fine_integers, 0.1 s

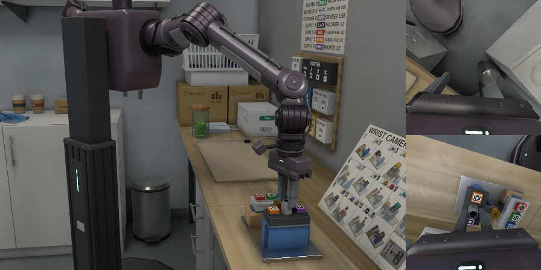R -32 -753 882, 0 0 -100, 34 94 0, 26. L 410 421 976, 0 0 -100, 0 100 0, 110. Base. Camera -873 -1238 1284, 72 65 -24, 68 -74 0
-3190,-75335,88186,5488,30924,-44,2612,41035,42093,97552,1,-31394,0,11000,0,0,0

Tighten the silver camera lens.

-3228,-75225,88108,12162,28914,132,2240,41040,42092,97550,0,-31400,2,11000,-3,3,-3
